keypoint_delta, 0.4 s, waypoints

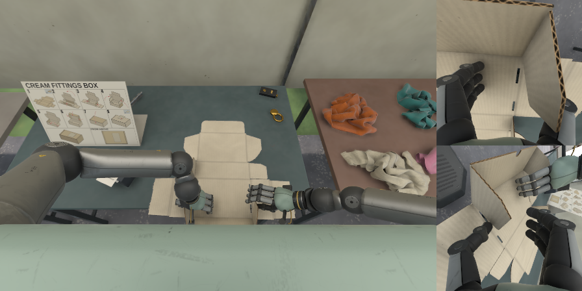R 139 733 181, -79 60 13, -54 -78 31, 60, tips 0 -40 145, 23 38 146, 0 38 146, -23 38 147. L -91 793 178, 1 100 0, -100 1 4, 94, tips 0 56 145, 23 -51 146, 0 -56 146, -23 -54 146. Base. Head 0 60. Camera 1612, 0 87 50, 100 0 0

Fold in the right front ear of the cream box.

R504492419503504499498497502t500500500i500500500m500500500r500500500 L499508499502499498493502500t500497501i500498501m500502500r500504501 B500501500
